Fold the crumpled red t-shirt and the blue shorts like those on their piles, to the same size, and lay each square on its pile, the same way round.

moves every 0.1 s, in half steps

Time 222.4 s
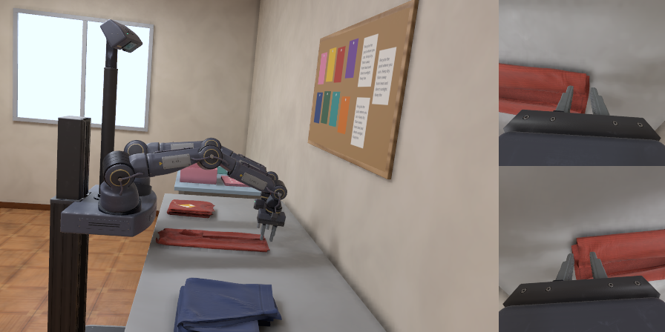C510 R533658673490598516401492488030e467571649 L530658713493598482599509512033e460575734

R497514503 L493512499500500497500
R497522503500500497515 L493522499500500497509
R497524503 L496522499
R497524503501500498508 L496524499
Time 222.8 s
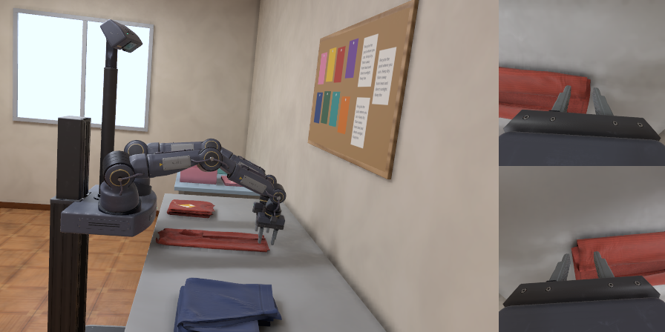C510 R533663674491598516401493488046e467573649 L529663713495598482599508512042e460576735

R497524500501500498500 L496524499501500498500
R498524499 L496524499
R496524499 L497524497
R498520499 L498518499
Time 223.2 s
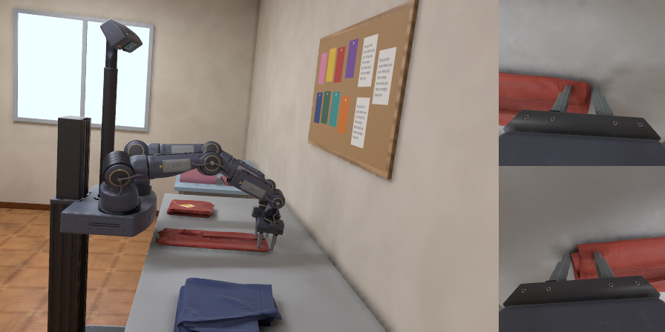C510 R533668674491598517401493488046e468577649 L529668713495598482599507512042e460579734

hold
L497500500
hold
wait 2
R493498499500500500493 L496498499498500499495
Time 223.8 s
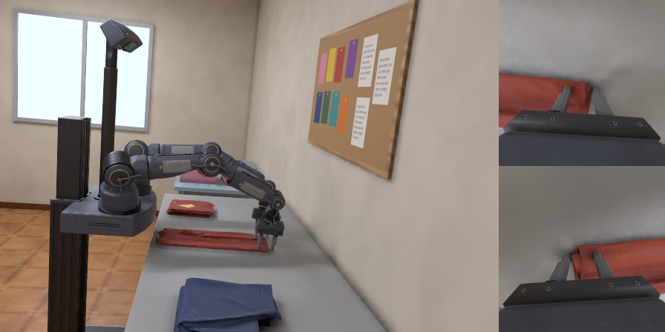C510 R533669674491598517401493488046e468578649 L529669713495598482599507512042e461580734

R490498499500500500487 L491498498498500499489
R489498498 L490498499
R489498498500500500490 L490500499500500500490
R489498498 L490500499
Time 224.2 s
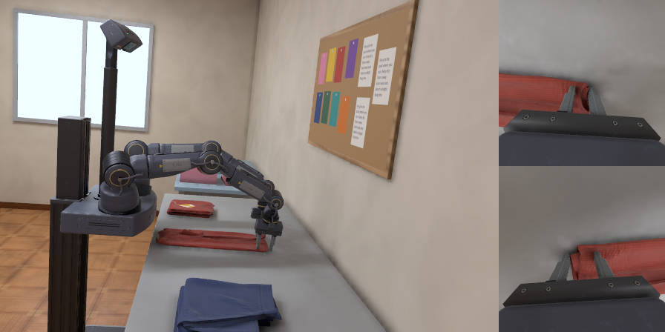C510 R532669674491598517401493488046e468576650 L528669713495598482599507512024e460578736

R490498499 L490498499500500500494
R489498498 L490500499
R490498496500500500490 L491500498501500498494
R491498498500500500490 L491500498
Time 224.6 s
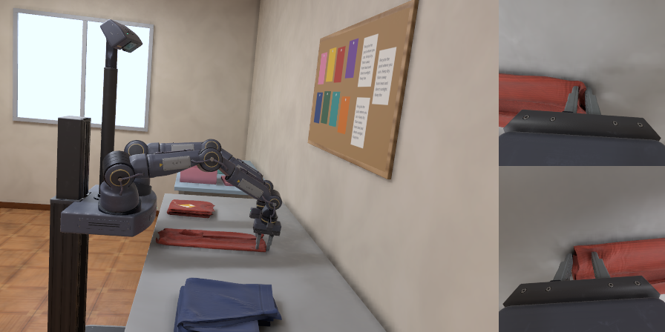C510 R530669674491598517401493488036e467573650 L527669713495598482599507512013e460576737

R490498499500500500490 L490500496500500500494
R490498499500500500490 L490500499500500500494
R490498499500500500490 L490498499
R491500498500500500490
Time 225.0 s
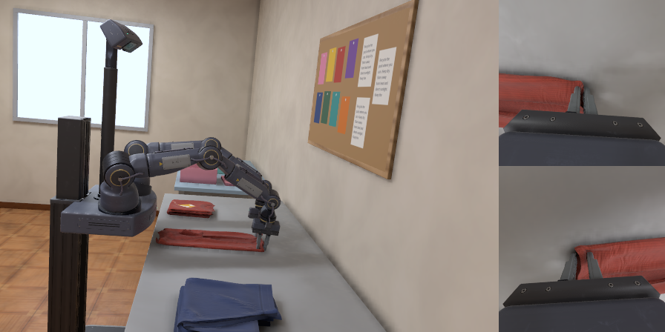C510 R528669674491598517401493488016e467572650 L525669712496598482599507512006e459574737

R496498499500500500492
R498498499500500500492 L497500500500500500490
R497498497500500500492
R497498497500500500494
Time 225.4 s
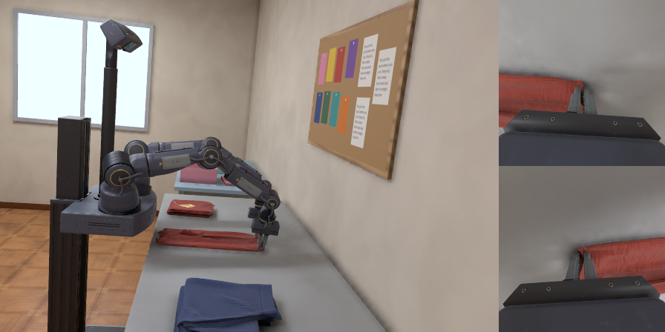C510 R528669674491598517401493488008e467571650 L525669712495598482599507512005e459574737

hold
hold
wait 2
R490492499500500497500 L489490498
R481482497 L481480497500500497500
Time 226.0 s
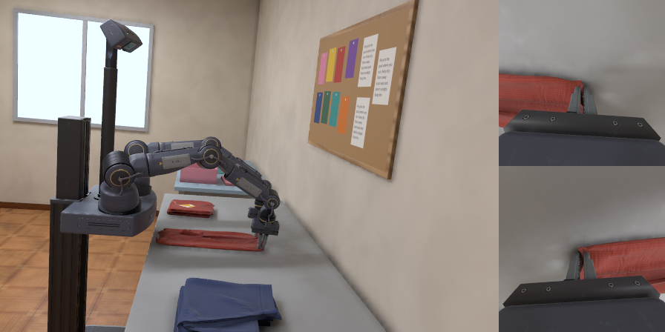C510 R528668674491598517401493488006e466570651 L524668712495598482599507512005e459573738

R471470496501500496500e481450513 L471470496501500496500
R466464497500500494500e477442512 L466464497501500496500
R460456497501500493500e472432508 L460456494501500493500
R456452496501500493500 L454452495501500493500
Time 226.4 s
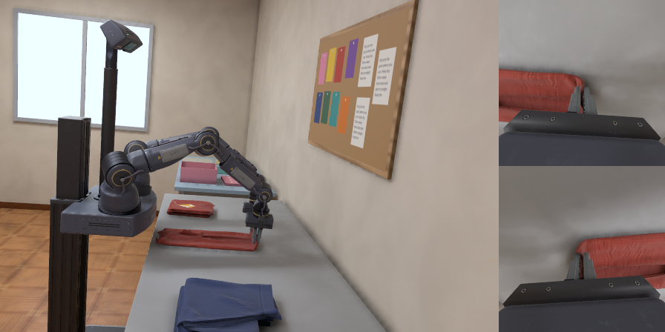C510 R521661673495598517401497488006e461556652 L518661712499598483599503512005e455561742

R454450492501500493500 L453450493501500493500
R456452493501500493500 L456452493501500493500
R456452493501500490500 L456450493501500490500
R456452493502500489500 L456450493502500489500
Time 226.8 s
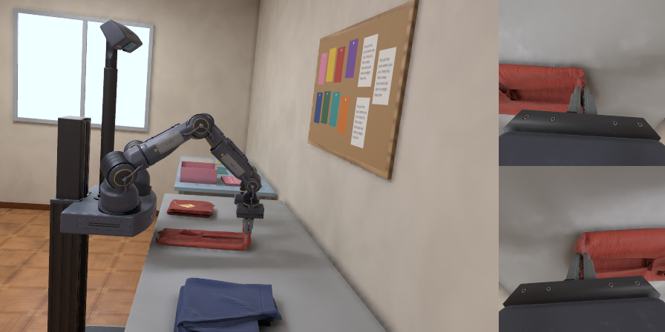C510 R512651672501598518401504488006e453541652 L508651711505598483599497512005e447546744

R456450493502500489500 L456450493502500489500
R457452495502500489500 L457452495502500489500
R457450495501500487500 L457450495501502487500
R456452493501500487500 L456452493501502487500
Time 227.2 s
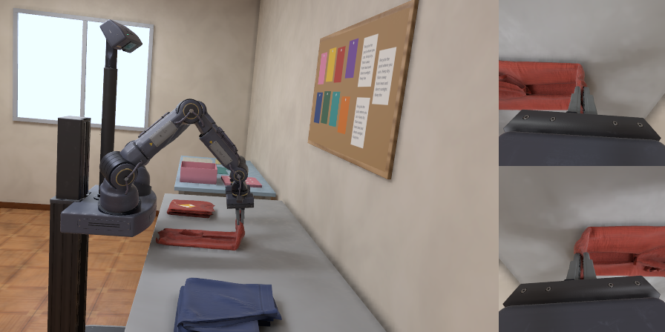C510 R503641671510598519402513488006e443528648 L499641710514598484599488512005e438533745

R458454493501500490500 L458456493502500489500
R463460494501500493500e457462492 L463460494502500491500
R471468496501500493500e464472495 L473466495501500493500
R479476497501500493500e473480495 L479476497500500494500
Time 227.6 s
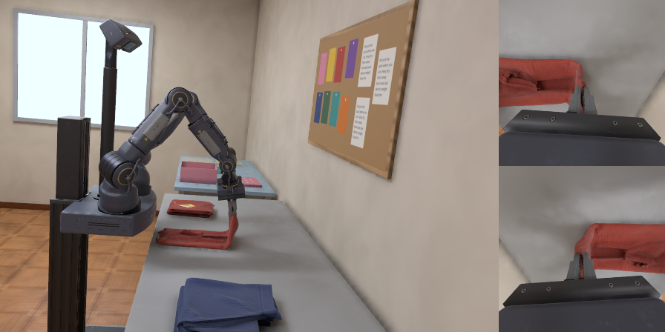C510 R496633670517597520403520488006e433519646 L492633709521597485597480512005e428523745

R487486497 L489486498
hold
L498498499
hold
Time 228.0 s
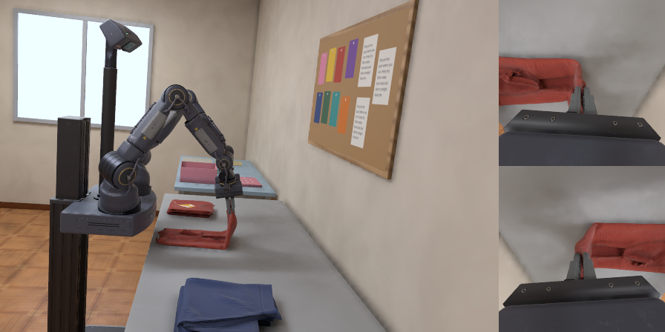C510 R494631670519596520403521488006e431517645 L491631708522596485597480512005e427522745

hold
hold
hold
B493500500
B479500500
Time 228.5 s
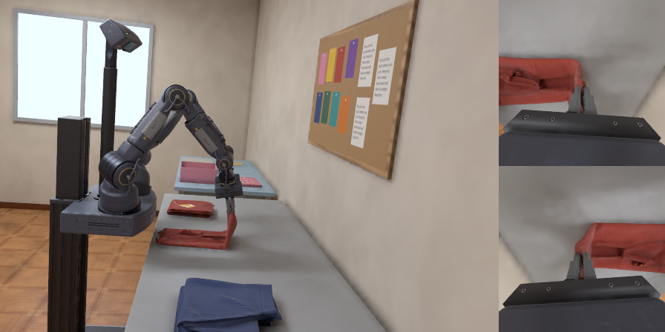C510 R494632670518596520403521488006e430517645 L490632708522596485597480512005e426522745

L496496499501500498500 B463500500
L491494498 B452500501
B449500501
B452500501
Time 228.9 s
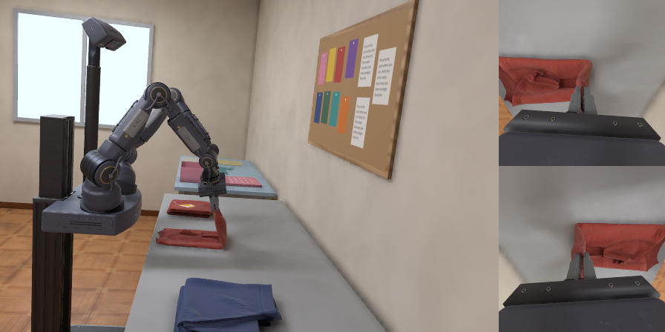C510 R475631668519596520403521488006e412517643 L471631706523596486597479512005e407522742

B465500500
B482500500
hold
hold
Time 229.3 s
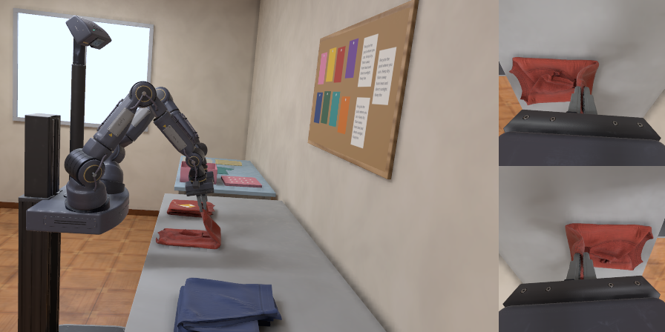C510 R465631667519596520403521488006e403518642 L462631705523596486597479512005e398522741

B499500500
hold
hold
hold
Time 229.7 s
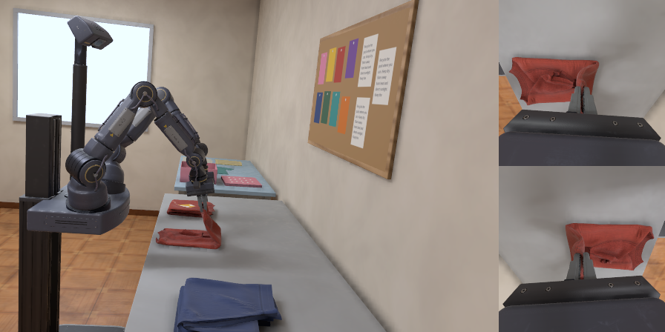C510 R465631667519596520403521488006e402517642 L462631705523596485597479512005e398522741

hold
hold
hold
hold
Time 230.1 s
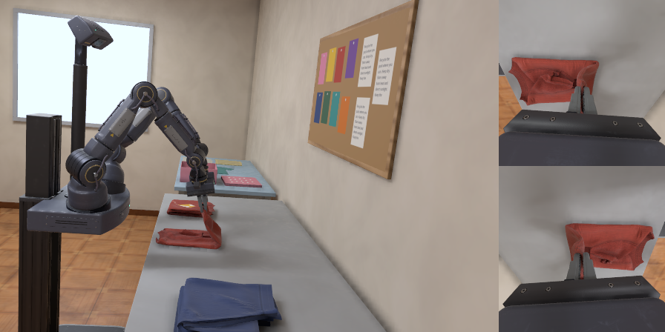C510 R466631667518596520403521488006e402517642 L462631705522596485597479512005e398522741

hold
hold
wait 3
R489502498501500498500 L490502499500500497500
R480508496501500496500 L481506497
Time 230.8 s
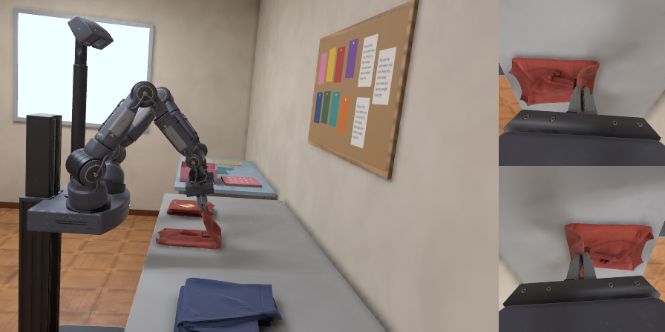C510 R464632667519596520403522488006e402517642 L461632705523596485597478512005e397522741

R471512496501500496500 L471510496500500494500
R467514495502500494500 L464514495501500493500
R460518494501500493500 L460520494499502492500
R457522495502500491500 L458522493499502492500
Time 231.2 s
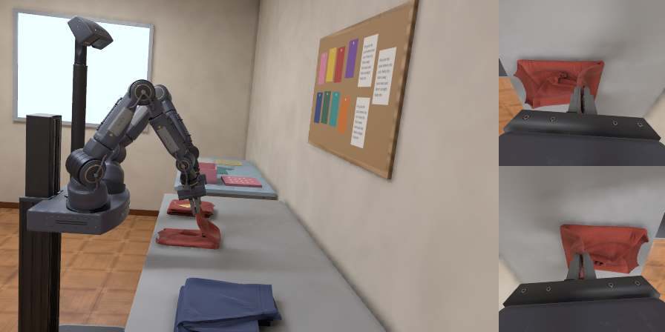C510 R457635666524595521404526488005e401516639 L454636704528595485596474511005e395519739

R459524496502500491500 L459524496499500492500
R460526494504500493500 L460524494499500492500
R463526494501500493500 L460528494499500492500
R463528494501500493500 L461530496501500493500
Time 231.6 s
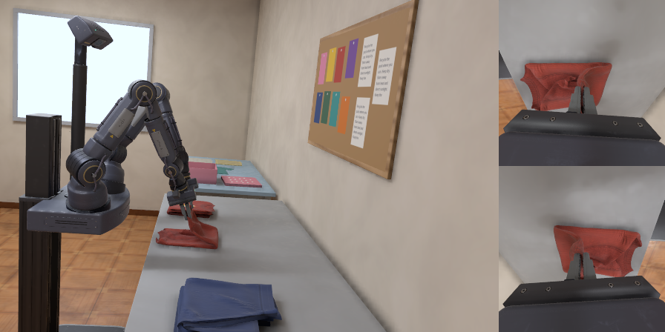C510 R449641665529593522406532489005e403515635 L446641704533593484594468512005e395517731

R463530497501500493500 L461530496501500493500
R464532495501500493500 L464530495501500493500
R464534495501500493500 L467532495502500491500
R466534497501500493500 L467534495502500491500
